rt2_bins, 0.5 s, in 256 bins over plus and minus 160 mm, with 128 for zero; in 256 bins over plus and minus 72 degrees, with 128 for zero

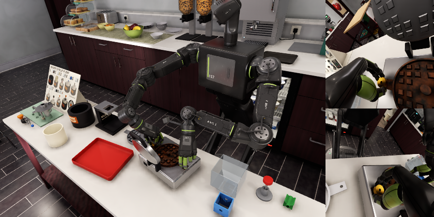R 500 -104 883, 1 1 -100, -73 68 0, 19, tips 15 31 124, 24 64 125, 6 66 125, -10 43 56, -22 42 51. L 499 103 888, 0 0 -100, -81 -58 0, 20, tips 14 -28 124, 23 -63 125, 6 -63 125, -10 -43 56, -22 -41 51. Base. Camera 991 568 1626, -54 -64 -54, -72 69 -8

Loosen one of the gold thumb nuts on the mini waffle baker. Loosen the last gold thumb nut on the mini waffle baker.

0 128 129 128 128 128 150 243 128 128 128 128 128 128 128 128 128 128 128 128 128 128 128 128 128 128 128 127 149 244 129 126 127 128 130 127 128 129 127 128 128 128 128 128 128 128 128 128
